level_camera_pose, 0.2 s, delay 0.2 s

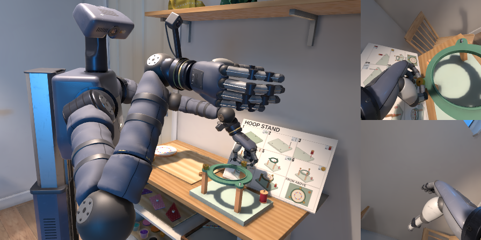R 152 45 481, 100 0 -3, -3 7 -100, 96, tips 15 -12 123, 21 106 124, 4 106 125, -13 107 122, -28 104 102. L 282 467 1037, 0 100 1, -85 -1 53, 10, tips 18 -29 106, 18 -64 108, 6 -44 65, -10 -41 57, -21 -41 52. Base. Camera 600, 1 26 96, 100 -4 0
R538511370600500497497507400096t500500500i500500500m500500500r500500500l500500500 L571617509500600501415499553010t500500500i500500500m500500500r500500500l500500500 B500500500

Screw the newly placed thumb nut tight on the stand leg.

L571617509500600500467499594000t500492496i501510495m500500498r499499499l500500499
